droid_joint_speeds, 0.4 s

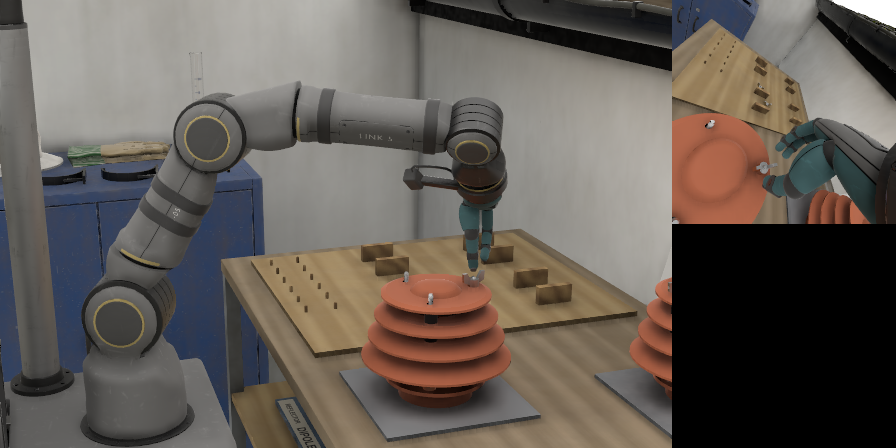R joints 20 21 -4 74 38 80 -86, 507 -81 193, -1 -2 -100, 55 83 -2, 34, tips 12 16 104, 20 62 106, 6 62 105. Torso joints 472. Base. Camera -31 -1295 628, 26 92 -28, 96 -28 -1

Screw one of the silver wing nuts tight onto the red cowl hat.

[0.03, 0.31, 0.10, -0.37, -0.10, 0.40, -0.45, 0.58, 0.000, 0.000, 0.000, 0.000, 0.000, 0.000, 0.000, 0.000, 0.000, 0.000, 0.000, 0.000, 0.000]
